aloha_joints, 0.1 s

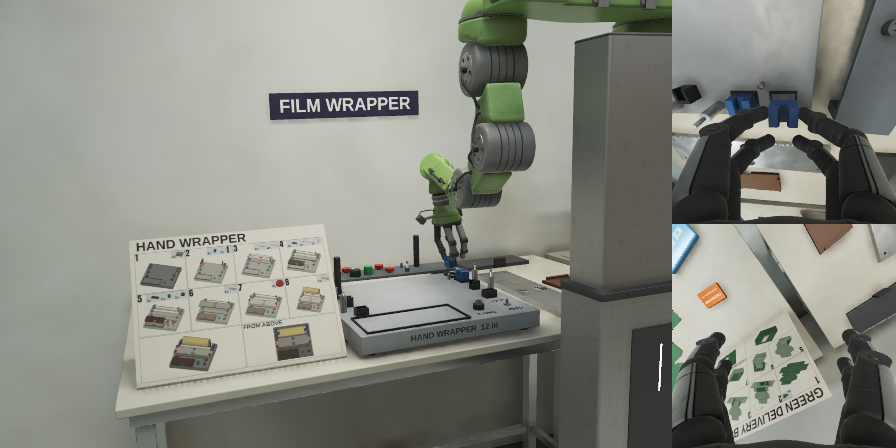R joints 35 18 70 30 107 163 16, 497 -492 314, 0 0 -100, 56 83 0, 126, tips 18 -74 147, 18 74 147, -18 74 147, -18 -74 147. L joints -11 -18 63 56 142 132 -38, 455 83 111, -8 -15 -98, 100 -5 -8, 30, tips 18 22 147, 18 -24 147, -18 -18 146, -18 19 146. Torso joints 840. Base. Camera -948 864 462, 94 -29 -15, -30 -95 -4
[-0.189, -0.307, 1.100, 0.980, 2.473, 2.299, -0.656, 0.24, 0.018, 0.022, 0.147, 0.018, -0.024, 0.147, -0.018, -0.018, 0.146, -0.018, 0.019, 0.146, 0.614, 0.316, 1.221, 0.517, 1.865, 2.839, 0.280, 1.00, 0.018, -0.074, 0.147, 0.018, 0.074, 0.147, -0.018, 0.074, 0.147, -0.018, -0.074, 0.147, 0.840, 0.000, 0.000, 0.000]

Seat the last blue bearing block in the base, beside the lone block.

[-0.191, -0.303, 1.067, 0.992, 2.492, 2.277, -0.595, 0.12, 0.018, 0.015, 0.145, 0.018, -0.014, 0.144, -0.018, -0.014, 0.145, -0.018, 0.014, 0.145, 0.614, 0.318, 1.219, 0.517, 1.865, 2.838, 0.281, 1.00, 0.018, -0.074, 0.147, 0.018, 0.074, 0.147, -0.018, 0.074, 0.147, -0.018, -0.074, 0.147, 0.840, 0.000, 0.000, 0.000]
